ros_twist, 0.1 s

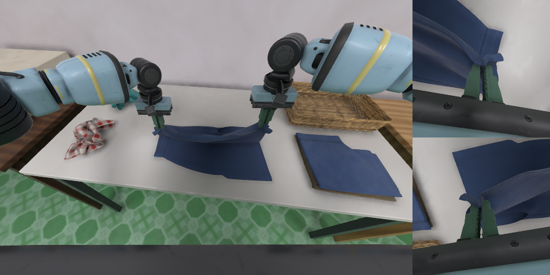R 537 -188 204, -9 -1 -100, 2 100 -1, 5. L 593 179 131, -8 1 -100, 2 100 1, 6. Base. Head 0 50. Camera 193 0 542, 64 0 -77, 0 -100 0

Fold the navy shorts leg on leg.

right_twist: {linear: {x: 0.050, y: -0.005, z: 0.051}, angular: {x: 0.01, y: 0.15, z: -0.01}}
right_gripper: {position: 0.005}
left_twist: {linear: {x: 0.030, y: 0.000, z: 0.029}, angular: {x: -0.01, y: 0.14, z: 0.03}}
left_gripper: {position: 0.006}
cmd_vel: {linear: {x: 0.000, y: 0.000}, angular: {z: 0.00}}
head: {pan: 0.00, tilt: 0.00}
